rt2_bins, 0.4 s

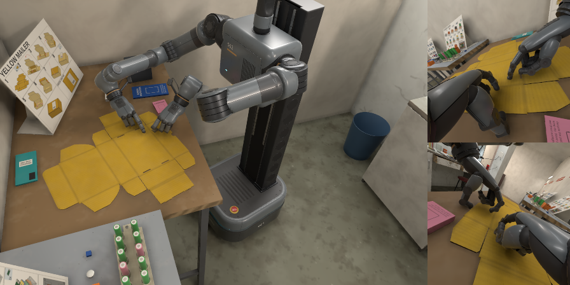R 498 -200 795, -16 22 -96, 7 97 21, 0, tips 35 77 94, 30 110 121, 6 40 64, -13 38 59. L 415 -117 804, 22 -19 -96, -88 -47 -11, 31, tips 17 -13 109, 27 -78 109, 6 -44 75, -13 -40 67. Base. Camera 825 778 1743, -42 -55 -72, -82 57 5

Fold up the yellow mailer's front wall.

0 128 128 128 128 128 128 255 128 128 128 128 128 128 128 128 128 128 128 128 128 128 133 130 125 129 212 128 127 128 128 128 128 128 128 128 128 128 128 128 128 128
